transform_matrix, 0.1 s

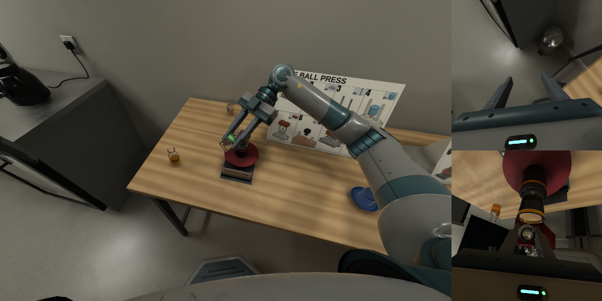R 505 -73 149, -43 68 -60, -85 -53 0, 39. L 430 507 210, 27 21 -94, 60 -80 0, 77. Base. Head -7 50. Camera 131 -8 561, 63 -8 -77, -13 -99 0
right matrix: 0.319 -0.846 -0.426 0.505 -0.506 -0.533 0.678 -0.073 -0.801 -0.001 -0.599 0.149; gripper: 0.039
left matrix: 0.753 0.598 0.275 0.430 0.562 -0.801 0.206 0.507 0.343 -0.001 -0.939 0.210; gripper: 0.077
base: 0.000 0.000 0.000
head: -0.128 0.877

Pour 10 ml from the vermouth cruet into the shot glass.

right matrix: 0.295 -0.846 -0.444 0.505 -0.468 -0.533 0.705 -0.072 -0.833 0.000 -0.553 0.151; gripper: 0.029
